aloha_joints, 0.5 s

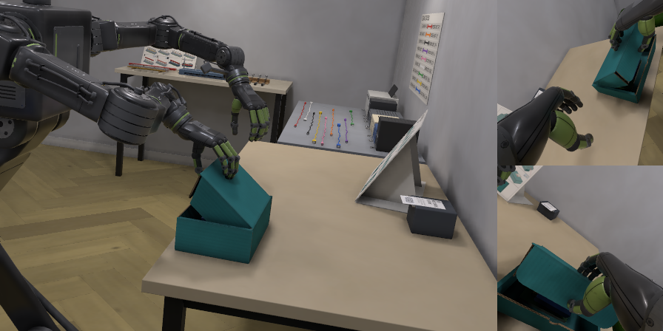R joints 73 15 -94 113 20 -100 99, 469 13 912, 27 -2 -96, 96 -8 27, 56, tips 15 11 124, 21 82 125, 4 83 125, -12 80 121, -28 80 109. L joints 101 67 -107 105 94 -46 -3, 497 268 964, 0 1 -100, -77 64 0, 57, tips 15 -11 124, 21 -83 125, 4 -83 125, -12 -83 122, -28 -85 109. Torso joints 418. Base. Camera 659 -1290 1293, -9 96 -26, 99 12 11
[1.767, 1.167, -1.867, 1.832, 1.642, -0.798, -0.058, 0.59, 0.015, -0.011, 0.124, 0.021, -0.083, 0.125, 0.004, -0.083, 0.125, -0.012, -0.083, 0.122, -0.028, -0.085, 0.109, 1.276, 0.267, -1.637, 1.971, 0.348, -1.740, 1.726, 0.59, 0.015, 0.011, 0.124, 0.021, 0.082, 0.125, 0.004, 0.083, 0.125, -0.012, 0.080, 0.121, -0.028, 0.080, 0.109, 0.418, 0.000, 0.000, 0.000]

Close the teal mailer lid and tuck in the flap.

[1.764, 1.165, -1.868, 1.829, 1.643, -0.795, -0.060, 0.59, 0.015, -0.011, 0.125, 0.021, -0.083, 0.125, 0.004, -0.083, 0.125, -0.012, -0.083, 0.122, -0.028, -0.085, 0.109, 1.244, 0.244, -1.746, 1.964, 0.183, -1.756, 1.801, 0.42, 0.016, 0.018, 0.124, 0.021, 0.079, 0.125, 0.004, 0.080, 0.125, -0.013, 0.080, 0.122, -0.028, 0.080, 0.109, 0.419, 0.000, 0.000, 0.000]
